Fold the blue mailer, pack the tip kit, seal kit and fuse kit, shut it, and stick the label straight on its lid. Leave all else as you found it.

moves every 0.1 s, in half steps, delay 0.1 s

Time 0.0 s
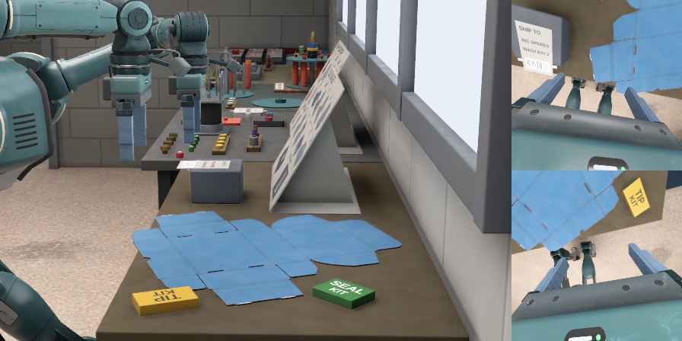C514 R450576591501600500496500400110e385521553 L467586673500600500496500400110e442543743

hold
R500494500 L500496500
R500482500e500482500 L500482500e500482500
R500464500e500464500 L500464500e500464500
R500450500e500452500 L500450500e500452500
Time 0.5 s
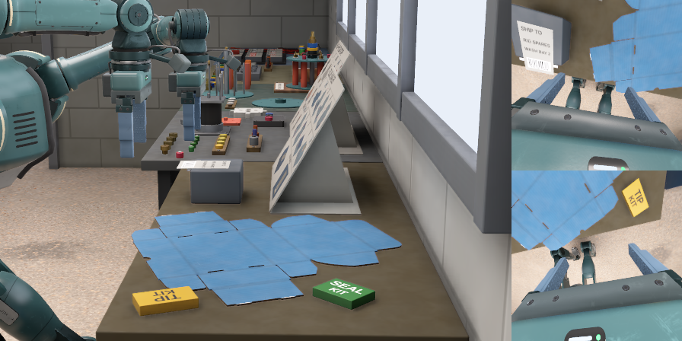C514 R450572590501600500496500400110e385517554 L467582673500600500496500400110e442539743

R500446500e499452502 L500446500e498450499
R500448500e499454502 L500448500e498452499
R500456500e500456500 L500456500e500456500
R500458500e500456500 L500458500e500458500
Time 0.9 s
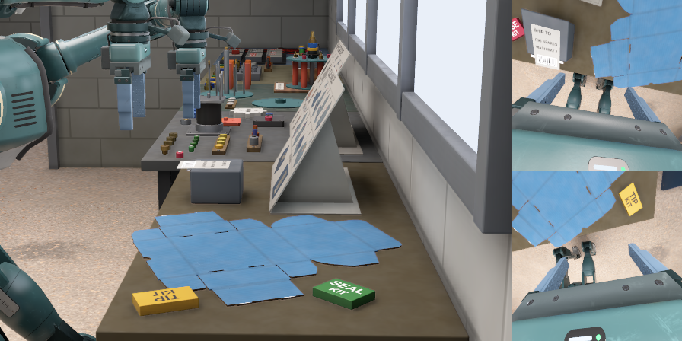C514 R450562591501600500496500400110e385507554 L467571673500600500496500400110e442529743

R500462500e501458498 L500462500e502458501
R500474500e502464496 L500474500e501466503
hold
hold
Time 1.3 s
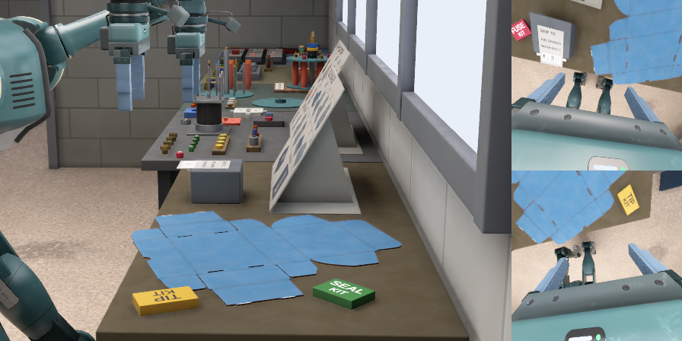C514 R450556591501600500496500400110e385500553 L467566673500600500496500400110e442522743

R500500500 L500500500
hold
hold
hold
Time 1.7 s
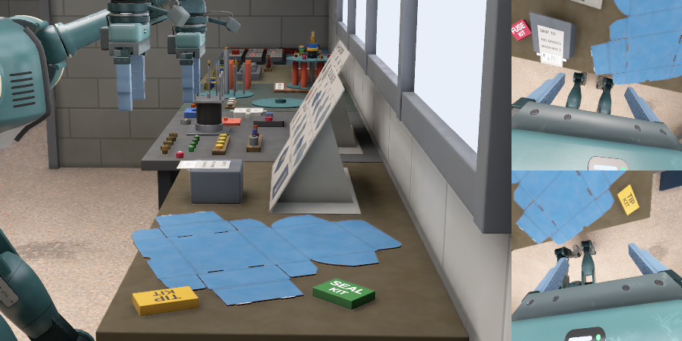C514 R450556591501600500496500400110e385500553 L467566673500600500496500400110e442522743

B500497501
B500493503
B500488505
B500484507
B500481509
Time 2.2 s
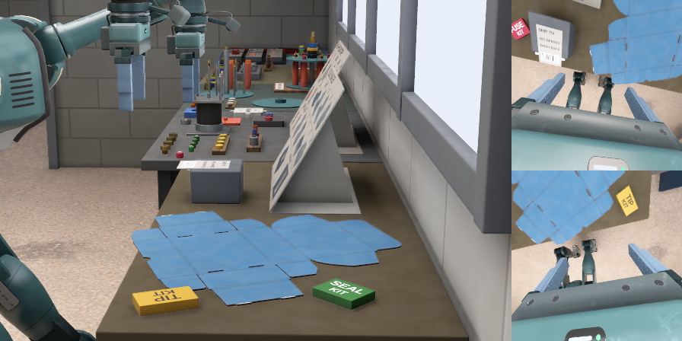C514 R451556588501600500497500400110e386500549 L467566670500600500497500400110e441522740

L500500500 B500478510
B500474511
B500470513
B501468515
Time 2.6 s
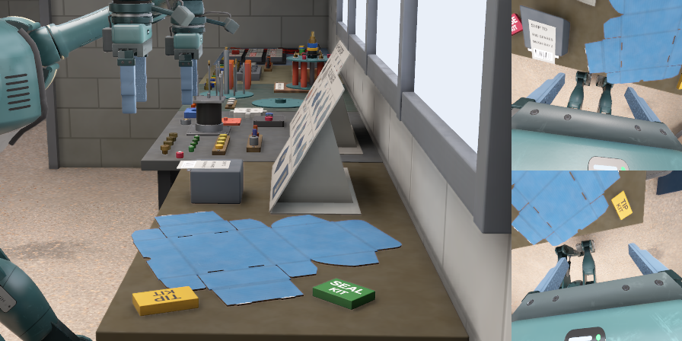C514 R452556582501600500500500400110e389500543 L466566665500600500500500400110e439522734

B501466516
B501464516
B500462516
B500461517
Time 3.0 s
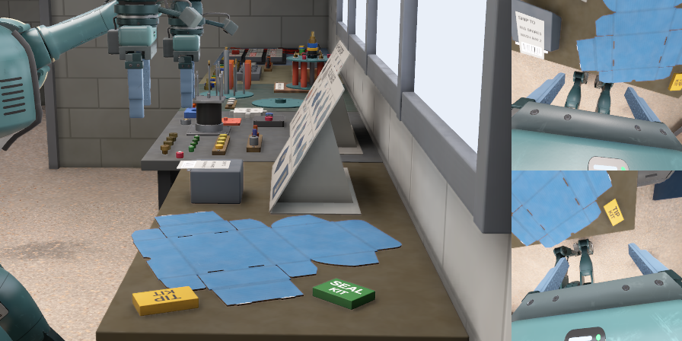C514 R457556571501600500505500400110e396500527 L466566655500600500505500400110e435522721

B500460518
B501460518
B501461517
B501461517
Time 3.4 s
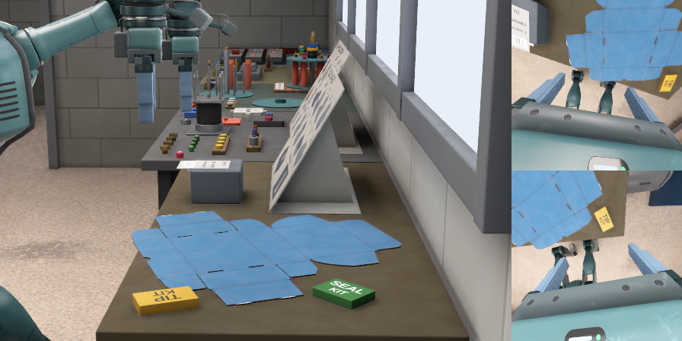C514 R461556560501600500510500400110e403500512 L467566643500600500510500401110e432522708

B500462517
B500464517
B500466515
B501468514
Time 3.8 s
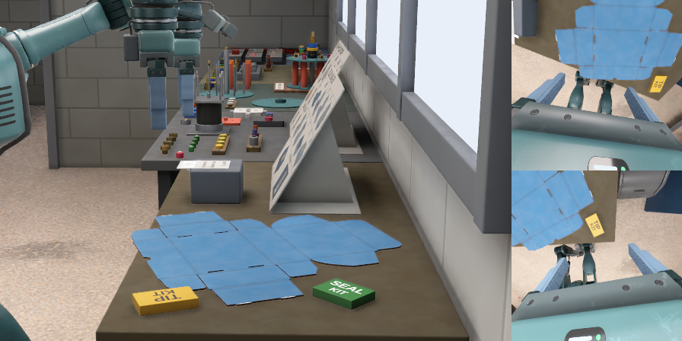C514 R466556549501600500515500401110e410500499 L467566633500600500515500401110e429522696

B501471513
B500475512
B500478510
B500481508
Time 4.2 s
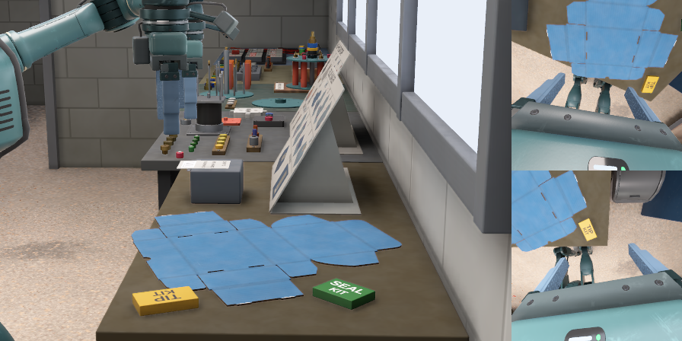C514 R470556542501600500518500402110e415500490 L468566625500600500519500402110e428522687

B500485506
B500488505
B500493504
hold
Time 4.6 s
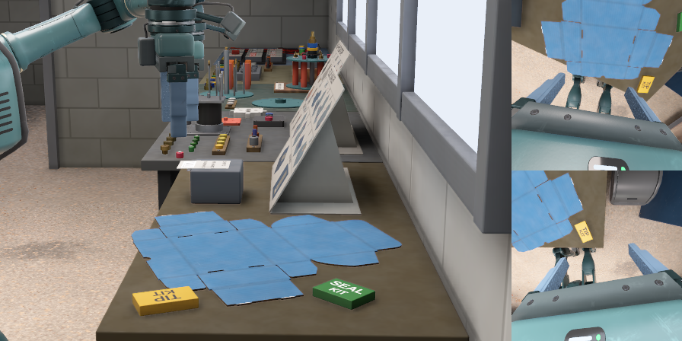C514 R472556537501600500520500402110e418500486 L469566621500600500520500402110e428522683

hold
hold
hold
hold
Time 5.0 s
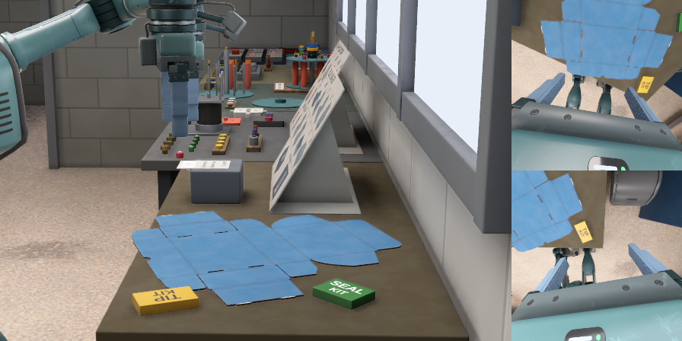C514 R472556538501600500520500402110e418500486 L469566621500600500520500402110e428522684

hold
R500498496500502500500
R502496487501504498500
R504494479504508497500
R503494472506512496500
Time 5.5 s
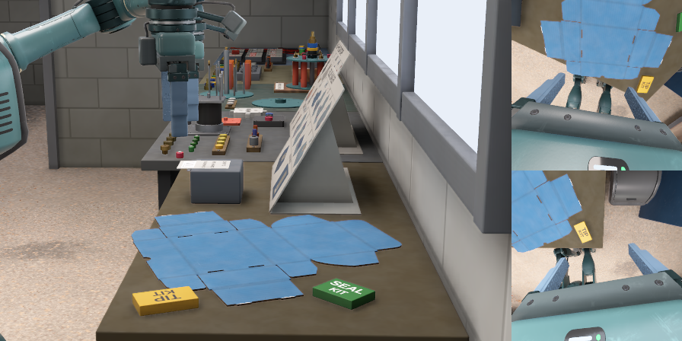C514 R473556536502600501519500402110e417501484 L469566621500600500520500402110e428522683

R503494463507516495500e473514473
R501494458507518495500e469516471
R501494453509520495500e467524468
R501496449512520495500e467534463
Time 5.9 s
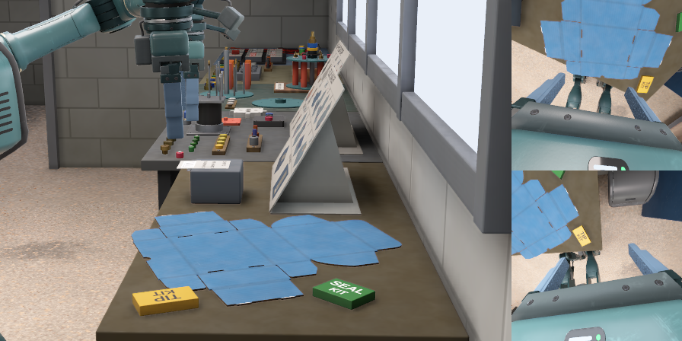C514 R473554528505600506507506400110e411506478 L469566621500600500520500402110e428522684

R500500446513522495500e466542461
R499506448515524496500e467548459
R497512452517524497500e469558458
R498516459520522496500e477566462
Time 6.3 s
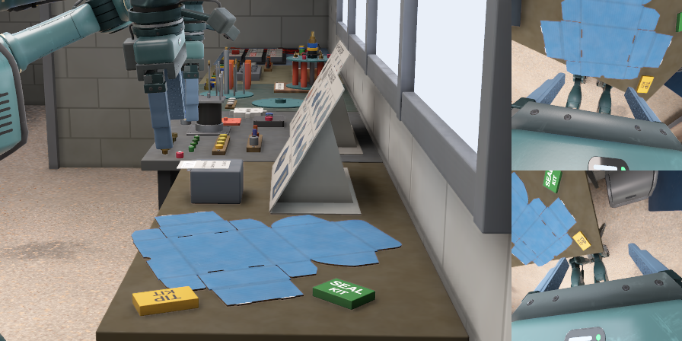C514 R473555518510598515491516402110e404516469 L469566621500600500520500402110e428522684

R499524466521520497500e479572465
R503528477522516500500e490576471
R505532489523514503500e501580476
R510536503523510503500e511582483
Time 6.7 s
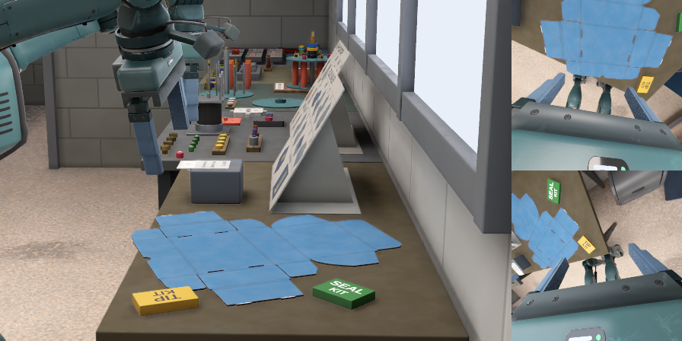C514 R473559512514595528480530407110e401528464 L469566621500600500520500402110e428522684

R513536520521506504500e521580490
R516532535519502503500e538578496
R520528550519498503500e547580505
R522524564516494504500e559570516 Le501498498
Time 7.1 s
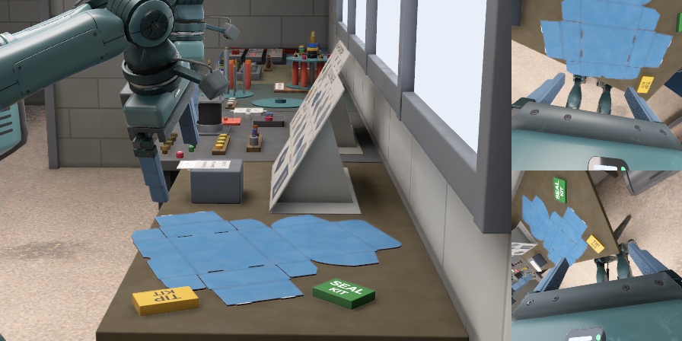C514 R476567517513589543475545415110e408549462 L469566621500600500520500402110e428522683

R523522576512490504500e568560525
R523518589506484501500e579550535
R519524597499480502500e579536539
R511532595493478501500e578520545
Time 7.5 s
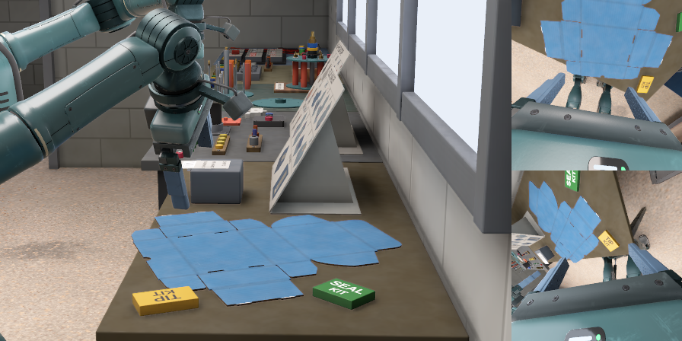C514 R481572534507586550482551416110e424559469 L469566621500600500520500402110e428522683

R506542588487476500500e571512546
R501552579480474499500e565502545
R497556565477476497500e555498543
R493558555475476497500e550494543
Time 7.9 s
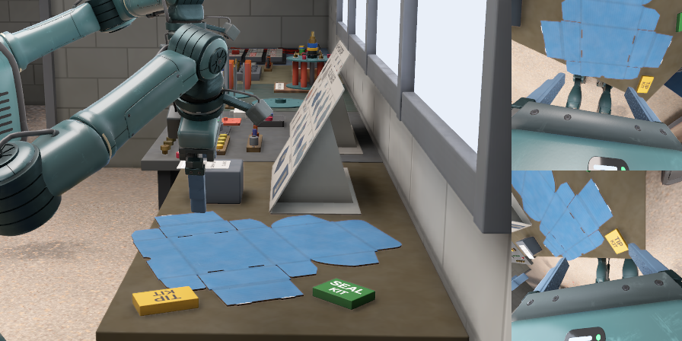C514 R482580550499591542495542409110e435561476 L469566621500600500520500402110e428522683

R491556545475476497500e543492539
R491554536475476497500e538490537
R490548529476478495500e532492534
R491542522478480496500e529492532
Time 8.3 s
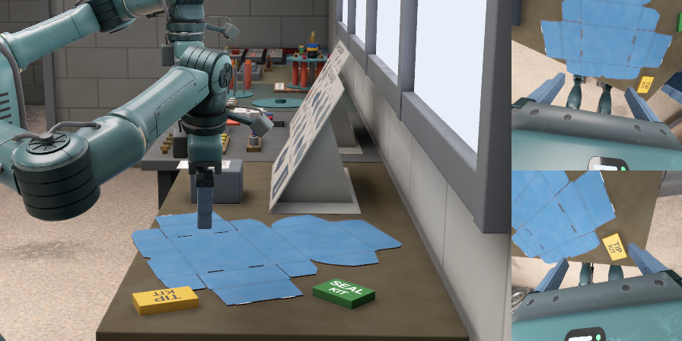C514 R480591560496597524512524404110e444559485 L469566621500600500520500402110e428522683

R491536518480482495500e524488528
R493532514482484496500e520488523
R496526509485486495500e515488519
R496520507487488496500e513490515
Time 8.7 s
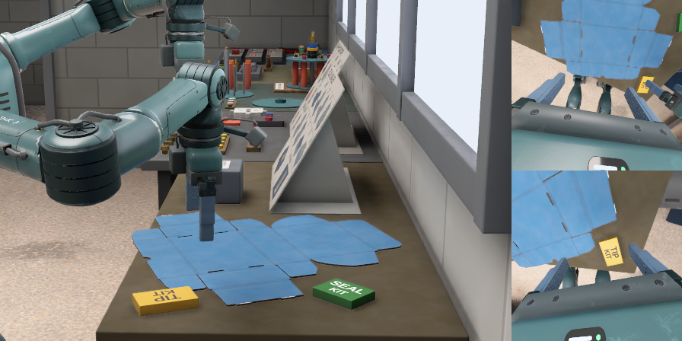C514 R478599564498600509526509404110e450557491 L469566621500600500520500402110e428522683

R498516504490492497500e511492514
R498510504492494498500
hold
R500500500
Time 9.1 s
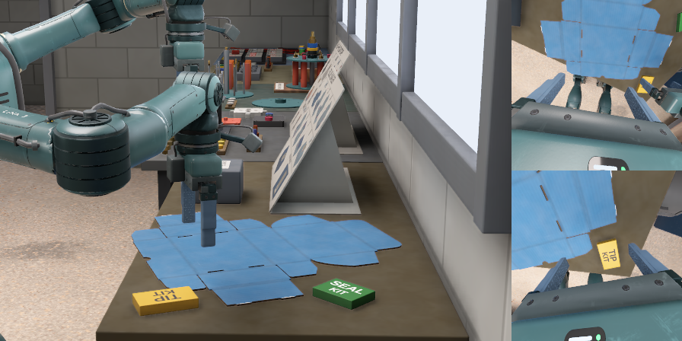C514 R478603565500600500533500405110e452556494 L469566622500600500521500402110e428522683

hold
hold
R500500500500500500495 L499502502500500500495
L496508504
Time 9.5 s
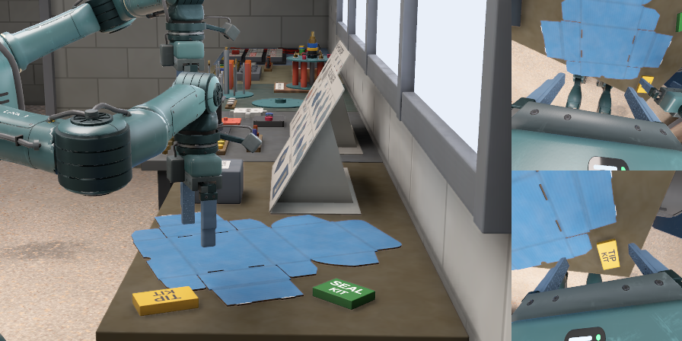C514 R478603565500600500533500406109e452556494 L469566622500600500520500402108e427522684

R500500500500500500482 L492516512500498500483
L484526523
R500500500500500500481 L478536531500496500481
L473544536500496500500
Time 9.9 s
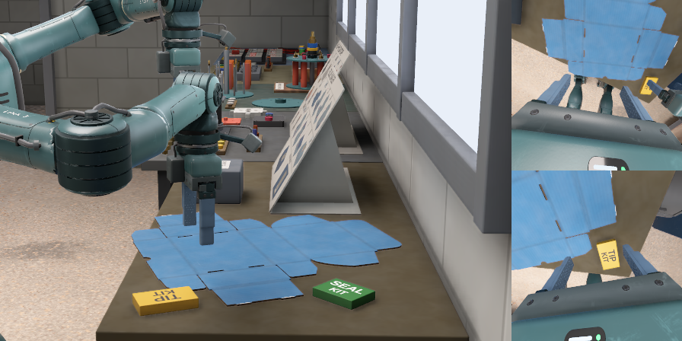C514 R478603565500600500533500406082e452556494 L466571626500600500522500402082e425525689

R500500500500500500480 L472548538499496502480
L472548538499494502500
R499500502500500500480 L472546539500494500480
L472548539500496500500
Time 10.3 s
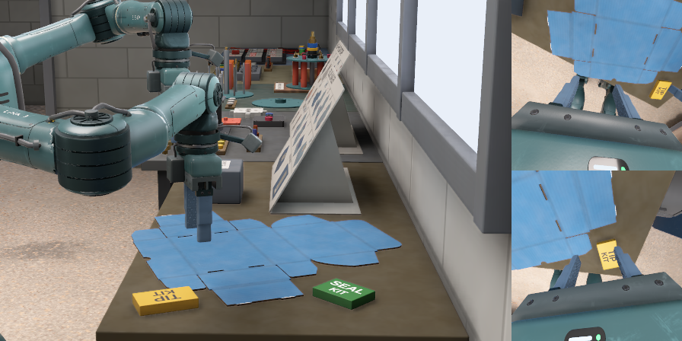C514 R478603565500600500533500406053e452556494 L460581634500600500526500403053e420530698

R500500500500500500480 L472546538500496500480
L472548538500496500500
R500500500500500500479 L472548539500496500479
L472546539499496502500
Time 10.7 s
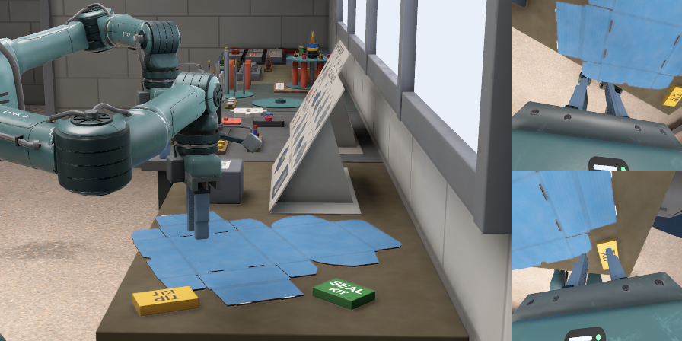C514 R478603565500600500533500406029e452556494 L455590641501600500528500404029e416534704

R499500502500500500483 L473546540499494502483e468518529
R502500501 L474546539
R500500500501500498491 L474542534500496500491
R500500500 L480532526
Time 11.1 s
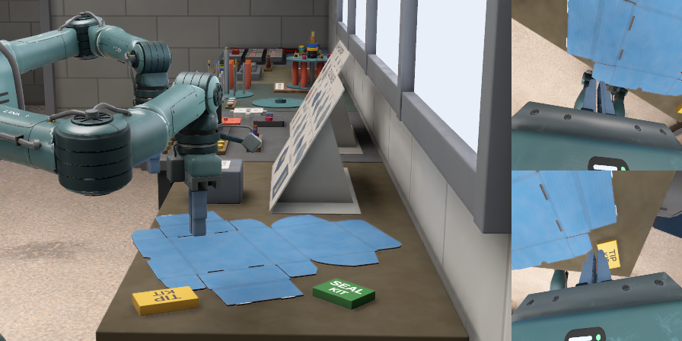C514 R478603565500600500533500406000e452556494 L449600650500600499532499405000e407540713

L488520516502498501500
L494510508
hold
hold
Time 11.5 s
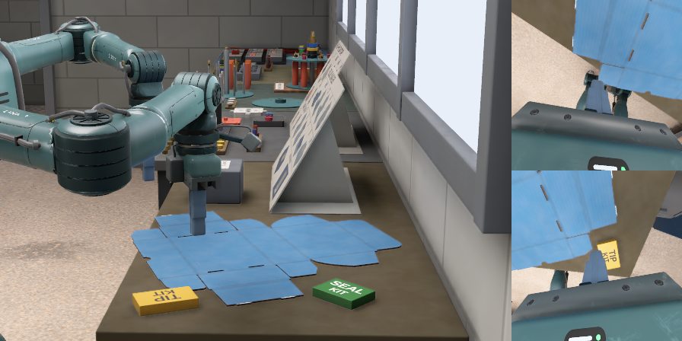C514 R478603565501600500533500406000e452556494 L447603652500600500532500405000e405541714

hold
R503514499500498500500 L500514504500502500500
R503534499500496500500 L498532508500504500500
R504560500499492502500 L496558513500506500500
R504578500500490500500 L496576513500506500500
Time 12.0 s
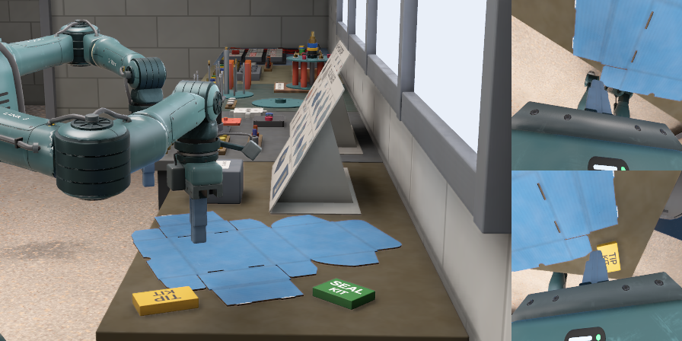C514 R478609565500600500536500407000e452558494 L447609654500600500530500405000e404544715

R504586500500492500500 L496584512500506500500
R502582501500494500500 L499580506e504530500
R501564503 L499564502e509520495
R499544502 L501546498
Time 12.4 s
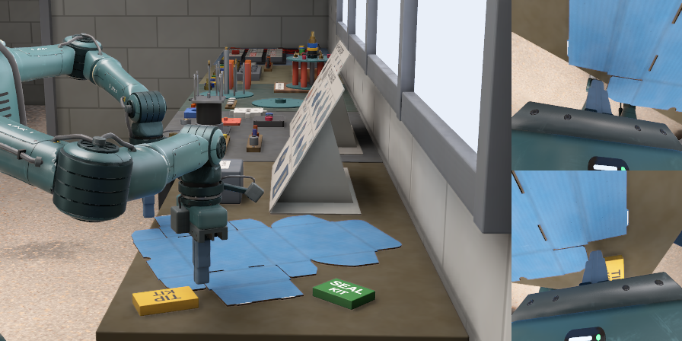C514 R479626565500600500540500408000e451565495 L447626655499600500528500404000e405551715

R499528502 L501528498
R499516502 L501516498
R499514502 L501516498500502500500
hold
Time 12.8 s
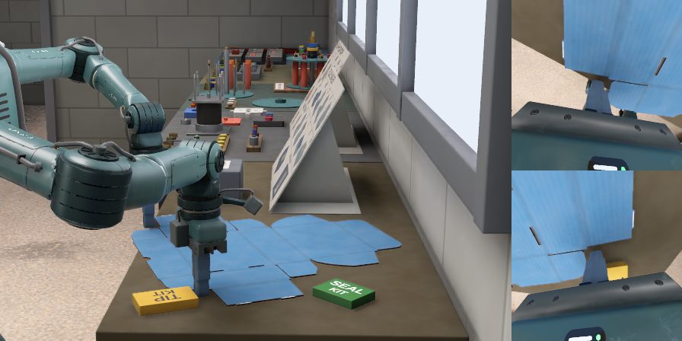C514 R479628565501600500540500408000e451566495 L447628655501600501527500404000e406552714

hold
R498512504 L501514498
R497510505 L502512496
R496506509 L504508493
R494504513 L504504487
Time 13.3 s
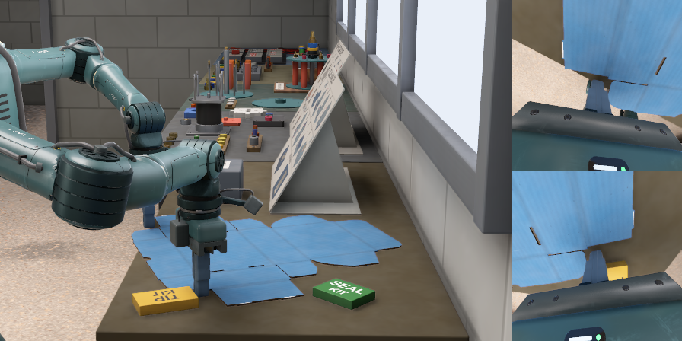C514 R479628565501600499540499408000e451567495 L447628655500600501527501404000e406552714

R492502516 L507502481
R492500516 L508502479
R493500514 L505502485
R496500509 L504502488
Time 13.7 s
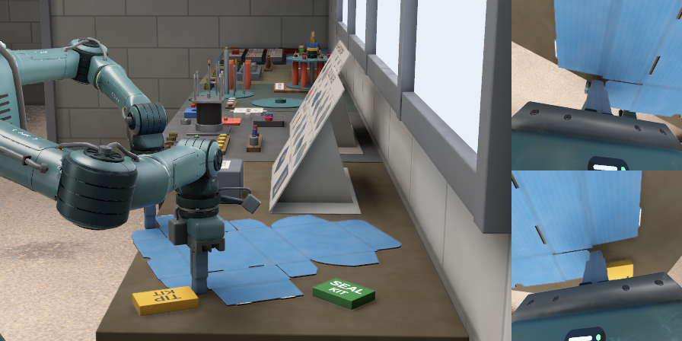C514 R478628568500600500540500408000e452567497 L448628652500600501527501404000e408552713

Re502490501
hold
hold
hold
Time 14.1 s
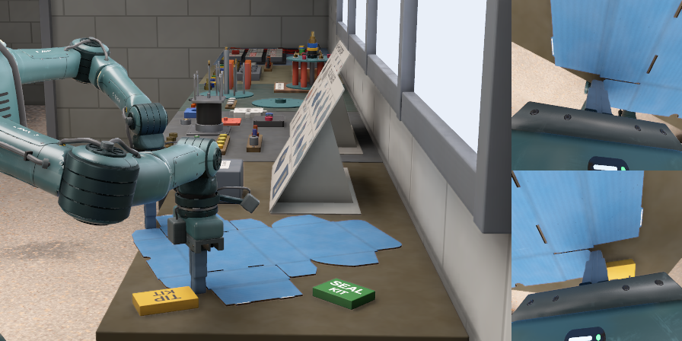C514 R477628568500600500540499408000e453566497 L448628652500600501527501404000e409552712

R498500504502502501500 L509502495
R500500504502504501500 L515502496497504501500
R501502503502506501500 L530502499498508499500
R503502504502508501500 L540502500498510499500
R504502502502512501500 L547502501497512496500
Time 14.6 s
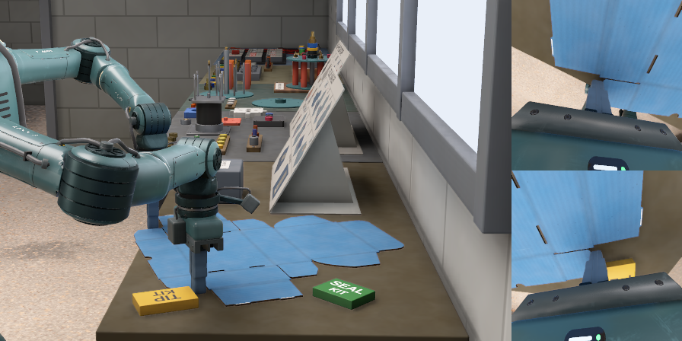C514 R478628568500600500537499407000e453566497 L451628652499600501524501403000e411552711

R505502503502512501500 L547502499497512496500
R504502502502510501500 L543502499497512496500
R504502502503508499500 L537502498
R503500504504504493500 L524502496498506499500
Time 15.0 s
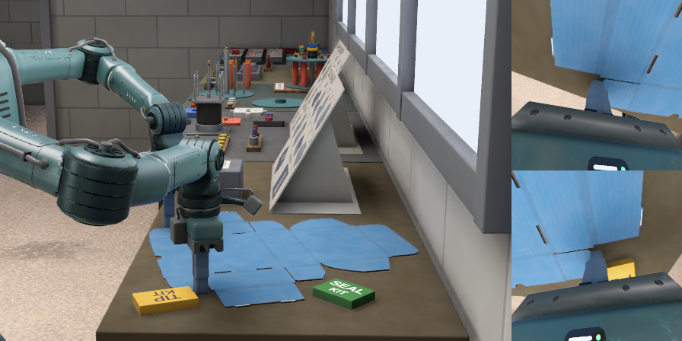C514 R479628567501600499529499404000e452566497 L458628653499600501516501401000e413552709

R502498505504502487500 L516502495
R502496505510504480500
R499492506516506477500 L507502495497500496500
R498488508523508480500 L507502495
